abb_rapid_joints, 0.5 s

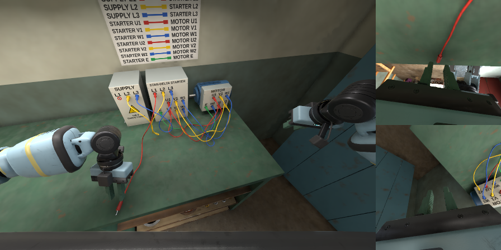R joints 64 63 -26 122 56 -97 50, 501 -389 1007, 48 -11 -87, 22 97 0, 26. L joints 90 54 -84 120 99 -99 -117, 302 243 872, -50 3 -87, -7 -100 1, 26. Torso joints 435. Base. Head 0 46. Camera 179 0 1347, 70 0 -72, 0 -100 0
T_ROB_R: MoveAbsJ [63.9,63.0,-26.2,121.5,56.0,-97.3,50.5], vmax, fine, tool0;
T_ROB_R: g_MoveTo 25.9;
T_ROB_L: MoveAbsJ [90.3,54.3,-84.5,120.3,98.5,-99.0,-116.8], vmax, fine, tool0;
T_ROB_L: g_MoveTo 26.4;
Set_torso [435.3];
Set_base [0.0,0.0,0.0];
Set_head [0.0,45.9];

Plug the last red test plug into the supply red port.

T_ROB_L: MoveAbsJ [87.5,54.1,-85.8,120.3,95.2,-97.1,-117.5], vmax, fine, tool0;
Set_base [0.1,0.1,0.0];
